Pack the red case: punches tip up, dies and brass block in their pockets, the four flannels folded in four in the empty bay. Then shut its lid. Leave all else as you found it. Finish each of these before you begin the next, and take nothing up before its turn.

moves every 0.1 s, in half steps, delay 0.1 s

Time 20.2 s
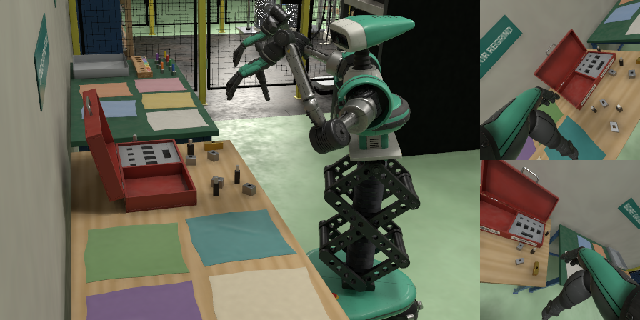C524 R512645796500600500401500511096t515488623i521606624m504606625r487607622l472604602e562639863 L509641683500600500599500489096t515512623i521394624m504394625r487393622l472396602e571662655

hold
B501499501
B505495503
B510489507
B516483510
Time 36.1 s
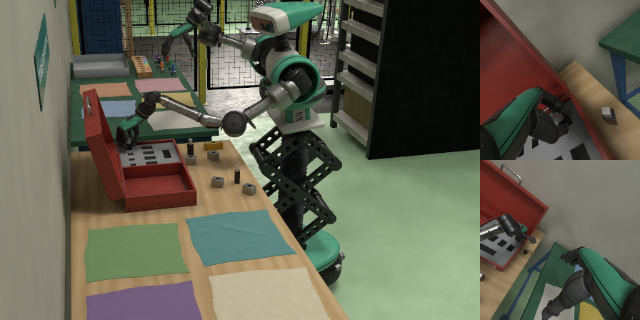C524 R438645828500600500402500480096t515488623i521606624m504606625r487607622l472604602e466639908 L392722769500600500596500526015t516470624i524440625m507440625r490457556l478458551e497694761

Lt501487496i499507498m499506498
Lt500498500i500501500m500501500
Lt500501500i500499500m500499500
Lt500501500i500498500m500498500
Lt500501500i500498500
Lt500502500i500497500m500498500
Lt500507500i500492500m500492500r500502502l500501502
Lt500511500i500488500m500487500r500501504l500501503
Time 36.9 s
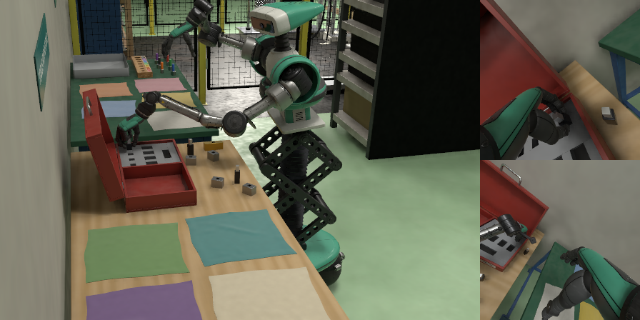C524 R439645828500600500402500480096t515488623i521606624m504606625r487607622l472604602e466639908 L392722769500600500596500526021t516473625i524437626m507437625r490457556l478458551e497694761

Lt500508500r500503505l501503504
Li499494500r500501506l501501505
Lt499501500
Lr500500504l500500503
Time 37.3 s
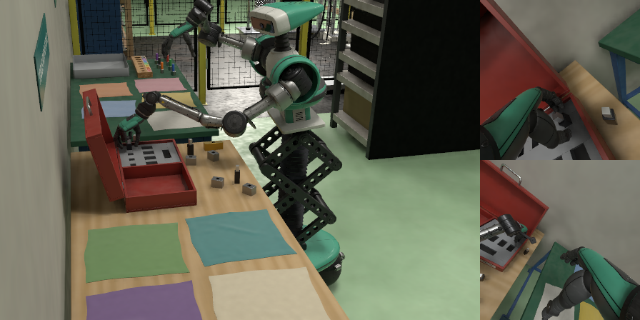C524 R439645828500600500402500480096t515488623i521606624m504606625r487607622l472604602e466639908 L392722769500600500596500526042t516482625i524426626m507425625r490460561l478461555e497694761

hold
Lr500500502l500500502
hold
Lr500500501l501500501
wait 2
L502484500
L502468500
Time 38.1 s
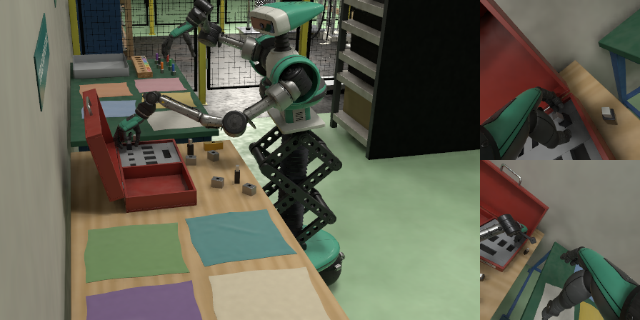C524 R439645828500600500402500480096t515488623i521606624m504606625r487607622l472604602e466639908 L392722769500600500596500526043t515482625i523425626m507425625r490460566l479461559e497694761

L500446500
L502436502500502500500
L501440515500508500500
L502458525500516500500
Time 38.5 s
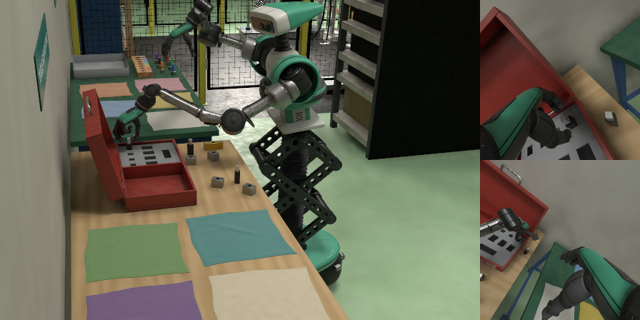C524 R439645828500600500402500480096t515488623i521606624m504606625r487607622l472604602e466639908 L392714769500600500596500526043t515482625i523425626m507425625r490460566l479461559e496691761

L504480536500526500500
L505492542500532500500
L506500546500534500500
L505502548500534500500e498496500
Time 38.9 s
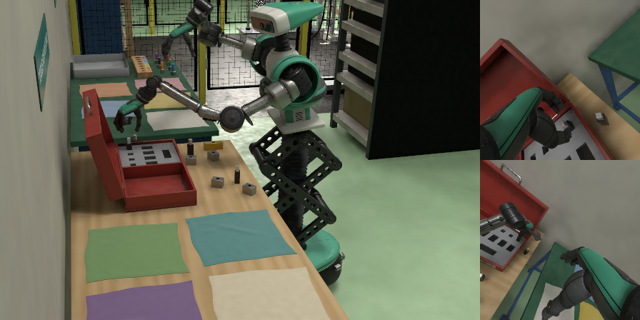C524 R439645828500600500402500480096t515488623i521606624m504606625r487607622l472604602e466639908 L393707776500600500599500510043t515482625i523425626m507425625r490460566l479461559e495689761

L505504548500532500500e497490493
L504502544500532500500e497490495
L505506540500532500500
L503512533500528500500
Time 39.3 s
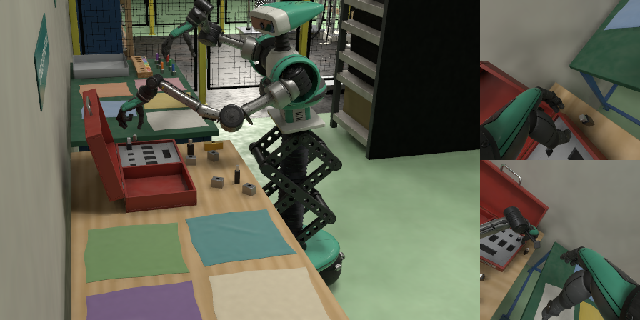C524 R439645828500600500402500480096t515488623i521606624m504606625r487607622l472604602e466639908 L394708785500600500599500487043t515482625i523425626m507425625r490460566l479461559e494688761

L502526525502518500500
L503538515
L503540505
L500530500
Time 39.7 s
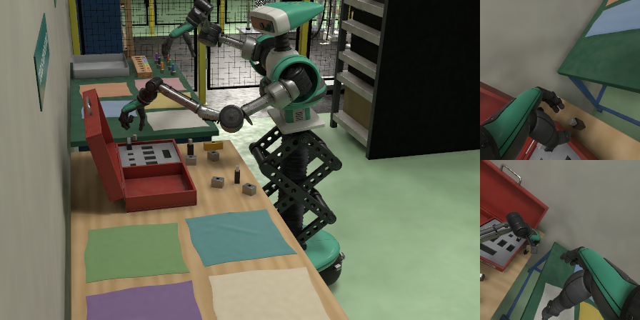C524 R439645828500600500402500480096t515488623i521606624m504606625r487607622l472604602e466639908 L394712791500600500596500473043t515482625i523425626m507425625r490460566l479461559e495690762

L500516500
hold
hold
hold
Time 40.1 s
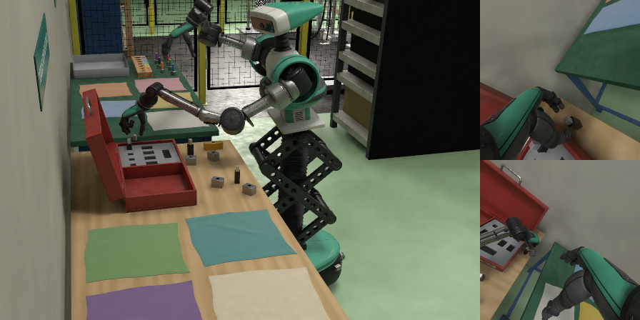C524 R439645828500600500402500480096t515488623i521606624m504606625r487607622l472604602e466639908 L394717791500600500596500474043t515482625i523425626m507425625r490460566l479461559e495692763

L500506500498502500500
L498516502
L498530502500502500500
L498538502500502500500
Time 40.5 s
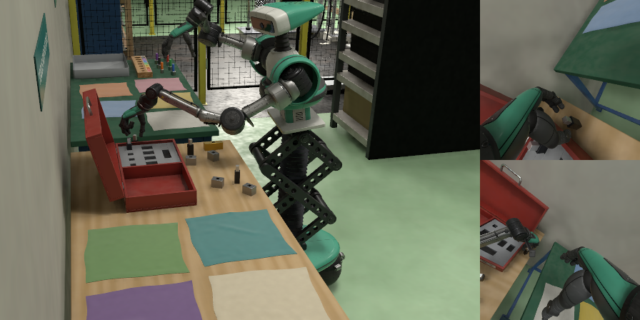C524 R439645828500600500402500480096t515488623i521606624m504606625r487607622l472604602e466639908 L394719791500600500596500473043t515482625i523425626m507425625r490460566l479461559e495692763

L500536500
L500528500
L500522500
L500516500
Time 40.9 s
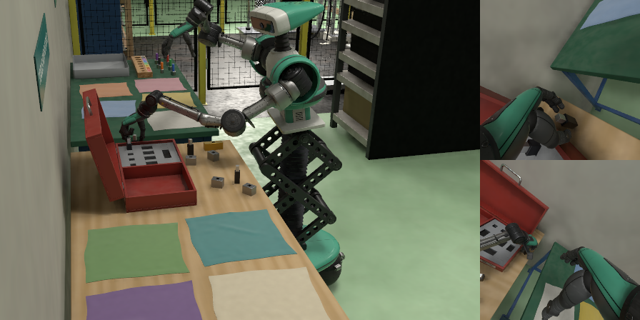C524 R439645828500600500402500480096t515488623i521606624m504606625r487607622l472604602e466639908 L394725791500600500596500472043t515482625i523425626m507425625r490460566l479461559e496694764

L502508500
hold
L500500500
hold
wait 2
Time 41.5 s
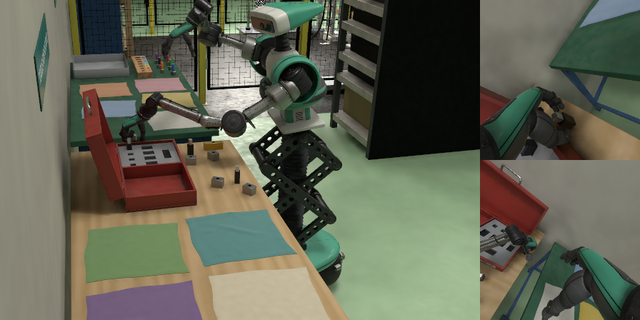C524 R439645828500600500402500480096t515488623i521606624m504606625r487607622l472604602e466639908 L394728791500600500596500472043t515482625i523425626m507425625r490460566l479461559e497695764

Lt500494500i500506500m500505500
hold
Lt500494500i500506500m500505500
Lt500495500i500506500m500505500
Lt500495500i500506500m500505500
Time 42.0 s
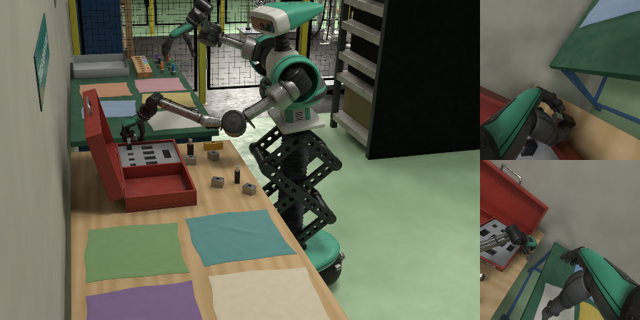C524 R439645828500600500402500480096t515488623i521606624m504606625r487607622l472604602e466639908 L394728791500600500596500472031t515476625i523431626m507430625r490460566l479461559e497695764

Lt500495500i500506500m500505500
Lt500495500i500507500m500505500
Lt500495500i500506500m500505500
Lt500500499i500507500m500506500
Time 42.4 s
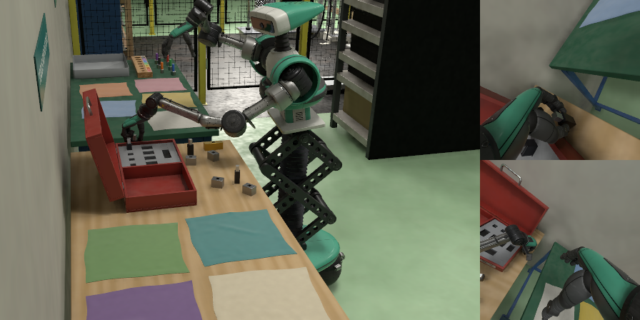C524 R439645828500600500402500480096t515488623i521606624m504606625r487607622l472604602e466639908 L394728791500600500596500472019t515472625i524439626m507436626r490460566l479461559e497695764

Li500501499m500506500
Lt500497500i500503499m500501500
Lt501487497i499505498m500502498r500500499l500500499
Lt502478494i499509497m499505496r500500497l500500497
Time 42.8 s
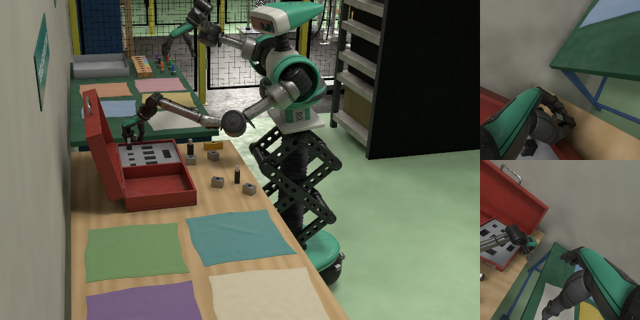C524 R439645828500600500402500480096t515488623i521606624m504606625r487607622l472604602e466639908 L394728791500600500596500472018t515473625i524441626m507440626r490460566l479461559e497695764

Lt503474491i498513495m499509495
Lt503476492m499510495r500500497
Lr500500497l501499498
Ll501499498
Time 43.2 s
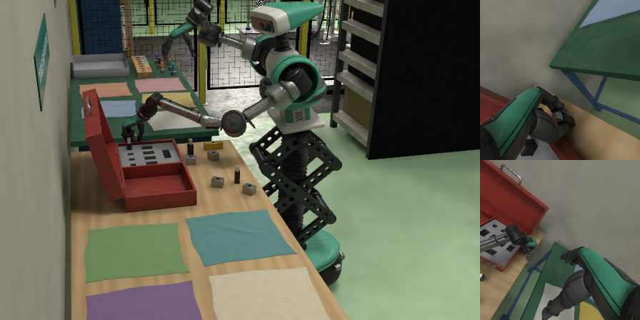C524 R439645828500600500402500480096t515488623i521606624m504606625r487607622l472604602e466639908 L394728791500600500596500472014t514470624i525442626m506440625r490460563l479461556e497695764

Lt503484495i497509497m500507497r500500497l501499498
Lt504484495r500500497l500500498
L500494500l500500498
L500480500r500499497l500500498
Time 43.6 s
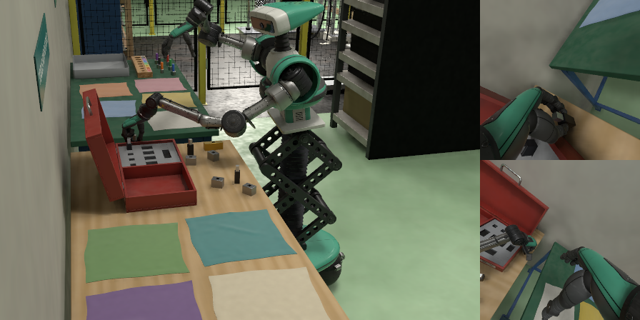C524 R439645828500600500402500480096t515488623i521606624m504606625r487607622l472604602e466639908 L394728791500600500596500472015t514470624i524441626m506440625r490460559l479460554e497695764

L500458500
L502432500t503482495i498511497l500499499
L502414500r499499499l500499499
L500404500t503480494i498512496m499508497
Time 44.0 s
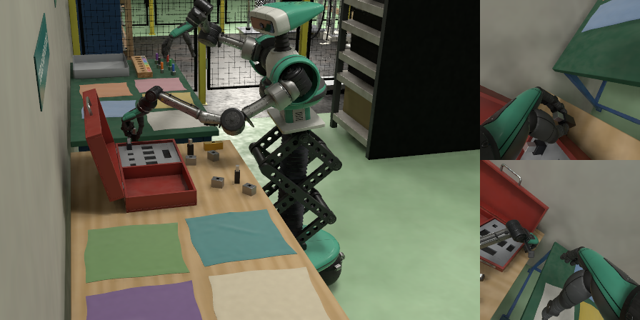C524 R438645828500600500402500480096t515488623i521606624m504606625r487607622l472604602e466639908 L394721791500600500596500472015t515470624i524441626m506440625r490459557l479460552e496693763

L501408496t503478493i497513495m499509497r500498499l500499499
L502426480500492500500t503477492m500510496
L502448464500480500500t504478492i496517494m500506498
L503472449500470498500i497518493
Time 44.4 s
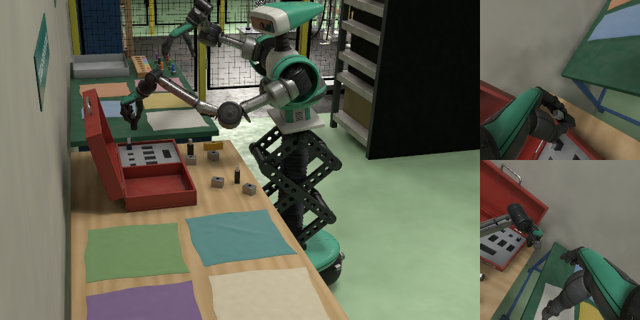C524 R439645828500600500402500480096t515488623i521606624m504606625r487607622l472604602e466639908 L394702789500600500597500476011t514467624i524440627m506444624r490457556l478458551e492686762

L505488442500466498500
L504496437500464500500
L504498435500464500500
L504498435500464500500t507480493i494518493m500503499
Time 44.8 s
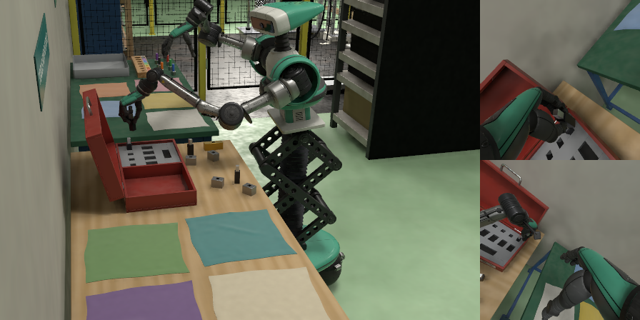C524 R439645828500600500402500480096t515488623i521606624m504606625r487607622l472604602e466639908 L394700777500600500600500499008t513466624i527440627m506445623r490457556l478458551e494685759

L504498437500464500500
L504500439500464500500
L502504445500466500500
L503520451498472500500m500501499
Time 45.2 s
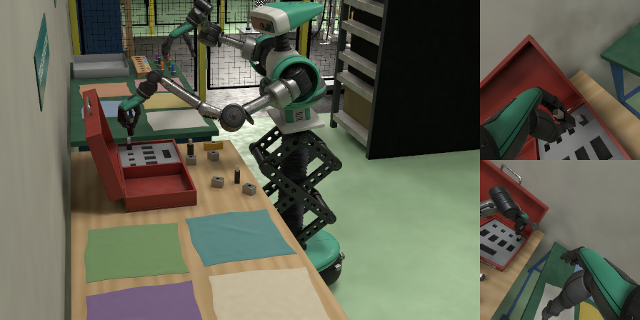C524 R439645828500600500402500480096t515488623i521606624m504606625r487607622l472604602e466639908 L395700764500600501597500525009t514466624i525440627m506446623r490457556l478458551e495686755

L503536460498478500500e511510486
L503552476500488500500
L502554490
L500548498
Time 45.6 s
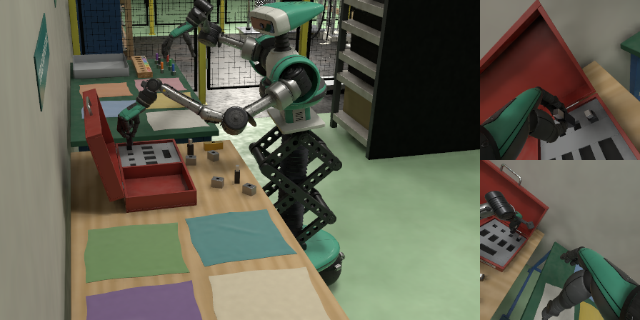C524 R439645828500600500402500480096t515488623i521606624m504606625r487607622l472604602e466639908 L396708757500600500593500537009t514466624i525439627m505445623r490457556l478458551e497688753

L500534500
L500516502
L502504502t506480493i496520492m501501500
L502498500
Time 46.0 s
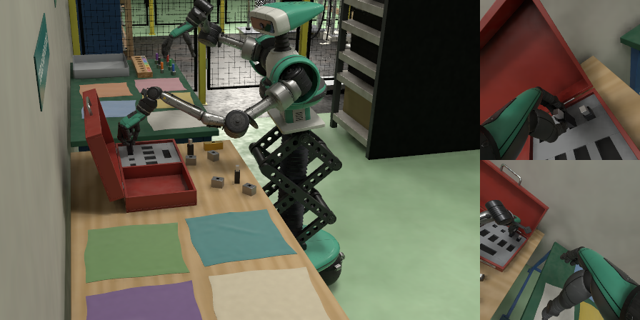C524 R439645828500600500402500480096t515488623i521606624m504606625r487607622l472604602e466639908 L395714757500600500593500537009t514466624i525439627m505445623r490457556l478458551e499691753

Lt507480493i495521491
hold
hold
L502498500500496502500
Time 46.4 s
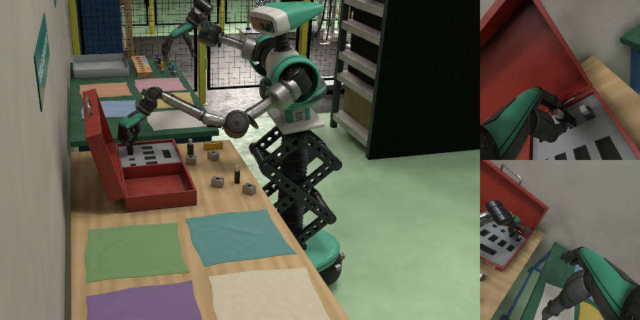C524 R439645828500600500402500480096t515488623i521606624m504606625r487607622l472604602e466639908 L396714757500600500593500537009t514466624i526440627m506445624r490457556l478458551e499691753

L502498500501492504500
L504498499501486506500
L505498497502482509500
L507500497502480509500
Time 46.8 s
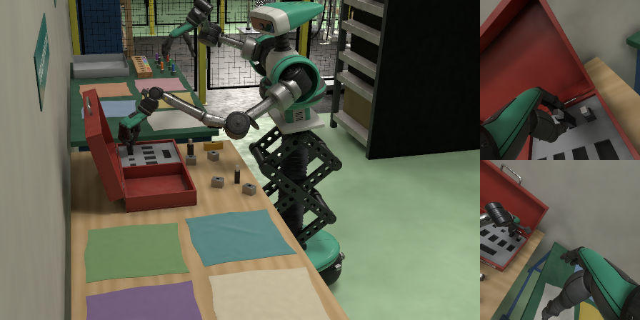C524 R439645828500600500402500480096t515488623i521606624m504606625r487607622l472604602e466639908 L396714757497600500591502542009t514466624i526440627m506445624r490457556l478458551e500692753

L507500497502480509500t508480493i494520492m500500501
L504500499500482508500
L504500499501484506500
L502498500501488504500
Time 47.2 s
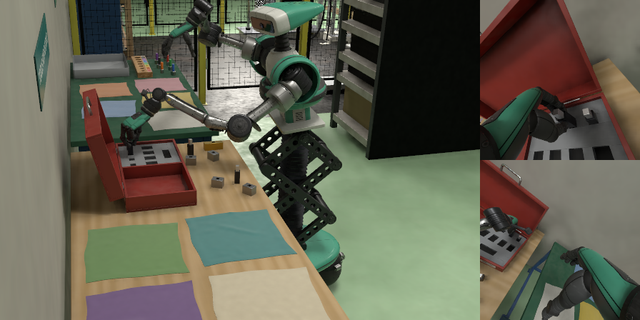C524 R439645828500600500402500480096t515488623i521606624m504606625r487607622l472604602e466639908 L397715756490600501583508555009t515467624i525439627m506446624r490457556l478458551e502695753

L502498500501492504500
hold
hold
hold
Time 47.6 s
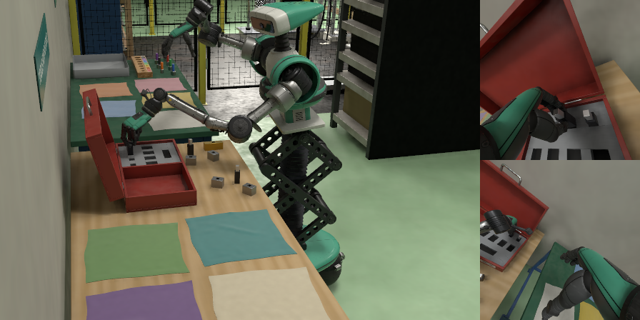C524 R439645828500600500402500480096t515488623i521606624m504606625r487607622l472604602e466639908 L397715756488599501580509559009t516467624i525439627m506446624r490457556l478458551e502696754

hold
L502500498500502500500
L503502497500504500500
L503506497500504500500t505480493i496520492m500498501
L502508498
L502510500
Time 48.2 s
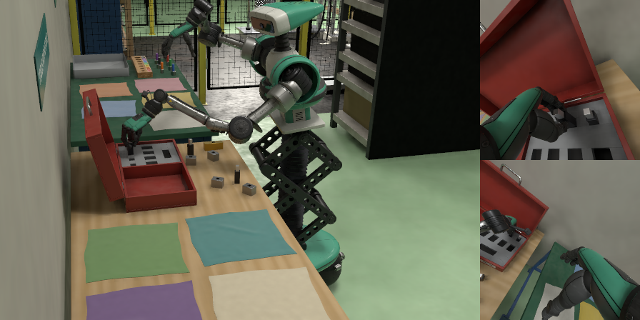C524 R439645828500600500402500480096t515488623i521606624m504606625r487607622l472604602e466639908 L397716756488599501582509557009t516467624i525439627m506446624r490457556l478458551e503697753

L500510500t505480493i495521491
L500510500
L502510500
L502512500i497520492
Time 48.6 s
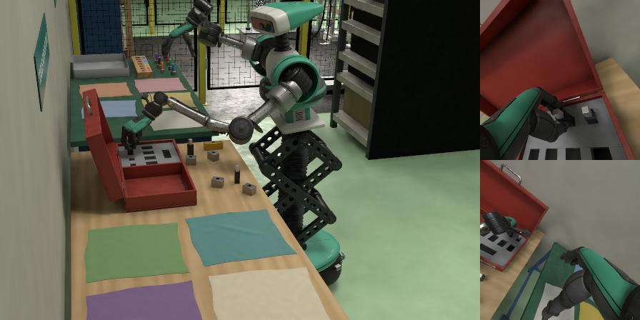C524 R439645828500600500402500480096t515488623i521606624m504606625r487607622l472604602e466639908 L397718756488599501582509557010t515466624i523439627m506445625r490457556l478458551e503698753

L500512500
L500512500
L502512500
L502510500i497521492
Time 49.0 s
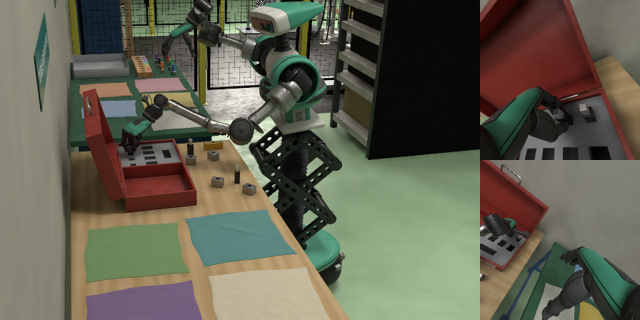C524 R439645828500600500402500480096t515488623i521606624m504606625r487607622l472604602e466639908 L397721756488599501582509557010t515466624i524439627m506445625r490457556l478458551e504699753

L500510500
L500506500
L500498500t505481493i494523490m500500499
Li494522491
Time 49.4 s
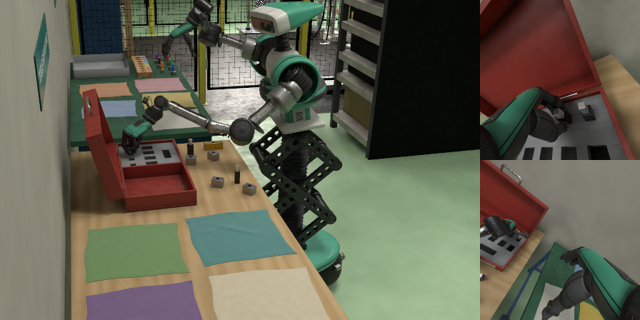C524 R439645828500600500402500480096t515488623i521606624m504606625r487607622l472604602e466639908 L397722756488599501582510557010t515466624i526439627m506444625r490457556l478458551e504699754

Li496521492
Li500520492
Li497522491
hold
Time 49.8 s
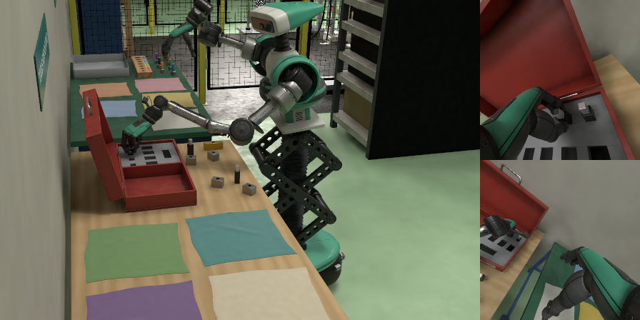C524 R439645828500600500402500480096t515488623i521606624m504606625r487607622l472604602e466639908 L397722756488599501582509557010t515467624i524439627m506444624r490457556l478458551e504699754

Lt504483494i496520492
Lt502492498i499509497
Lt501500500i501500500
Lt500501500i501499500m500499500
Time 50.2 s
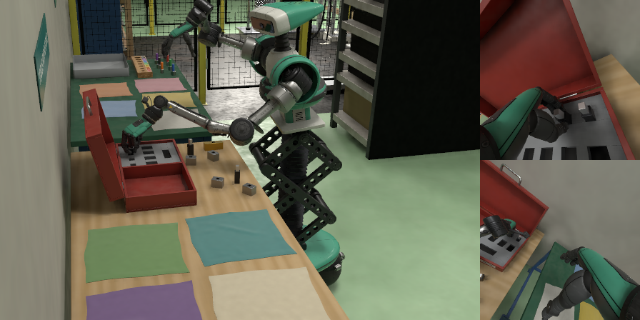C524 R439645828500600500402500480096t515488623i521606624m504606625r487607622l472604602e466639908 L397722756488599501582509557011t515467624i523439627m506444624r490457556l478458551e504699754

L502500500t500502500i500499500m500497500
Lt500502500i500498500m500497500
Lt500504499i500497499m500495500
Lt500509500i500490498m500489501r500502504l500502504
